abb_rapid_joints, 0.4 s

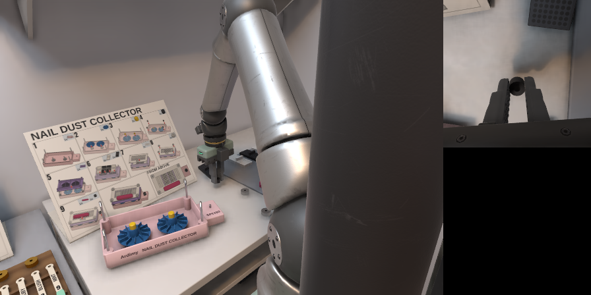R joints 30 42 5 95 -5 42 -22, 539 -245 38, 1 0 -100, 0 -100 0, 17. Torso joints 497. Base. Camera -109 265 492, 71 -59 -39, -65 -76 -5
MoveAbsJ [29.9,42.5,5.3,95.4,-5.3,41.8,-22.1], vmax, fine, tool0;
g_MoveTo 16.6;
Set_torso [496.9];
Set_base [0.0,0.0,0.0];

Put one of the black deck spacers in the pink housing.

MoveAbsJ [25.3,31.0,6.0,102.2,-4.3,46.5,-17.1], vmax, fine, tool0;
g_MoveTo 0.0;
Set_base [0.0,0.1,0.0];
